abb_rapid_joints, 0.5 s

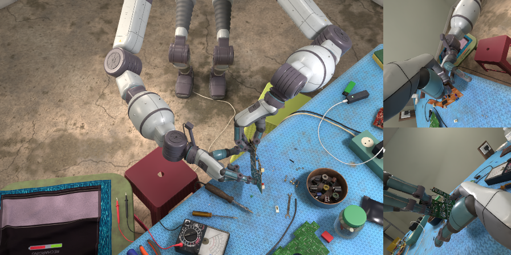R joints 103 14 -56 60 129 -31 2, 985 183 82, -21 96 -15, 96 24 16, 85, tips 21 -14 152, 22 129 153, 8 54 92. L joints 115 38 -50 84 80 -75 -50, 951 188 149, 42 11 -90, -21 98 3, 0, tips 19 -46 153, 31 -64 155, 7 -62 152. Torso joints 168. Camera 1746 44 1397, -56 -3 -83, -6 100 0
T_ROB_R: MoveAbsJ [102.6,13.6,-55.8,60.0,128.9,-31.2,1.7], vmax, fine, tool0;
T_ROB_R: g_MoveTo 85.0;
T_ROB_R: Set_thumb [21.3,-13.7,151.8];
T_ROB_R: Set_index [21.7,129.4,152.7];
T_ROB_R: Set_middle [8.4,53.9,92.2];
T_ROB_L: MoveAbsJ [114.9,38.5,-50.1,83.6,79.7,-74.7,-50.2], vmax, fine, tool0;
T_ROB_L: g_MoveTo 0.0;
T_ROB_L: Set_thumb [19.4,-46.4,153.2];
T_ROB_L: Set_index [31.0,-63.9,154.5];
T_ROB_L: Set_middle [6.7,-61.8,152.3];
Set_torso [168.3];

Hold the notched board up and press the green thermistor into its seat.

T_ROB_R: Set_thumb [21.4,-13.4,152.1];
T_ROB_R: Set_index [21.8,129.5,152.7];
T_ROB_R: Set_middle [8.5,54.2,91.7];
T_ROB_L: Set_thumb [18.4,-73.4,142.2];
T_ROB_L: Set_index [29.4,-49.2,148.3];
T_ROB_L: Set_middle [7.7,-43.8,139.3];
